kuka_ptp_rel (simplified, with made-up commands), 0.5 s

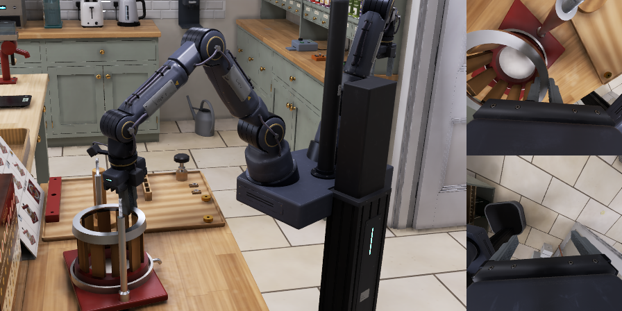R joints 51 -5 -13 90 -10 76 -63, 182 -566 1167, 0 0 -100, 0 -100 0, 110. L joints 83 19 -10 80 6 67 -78, 64 661 1028, 4 -12 -99, 28 -95 12, 16. Torso joints 590. Base. Camera -1118 1427 1704, 68 -64 -36, -68 -73 3

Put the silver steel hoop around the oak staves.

L: PTP_REL {A1 -0.13, A2 0.53, A3 0.03, A4 1.30, A5 0.12, A6 -1.82, A7 -0.03}
L: GRIP(0.2)
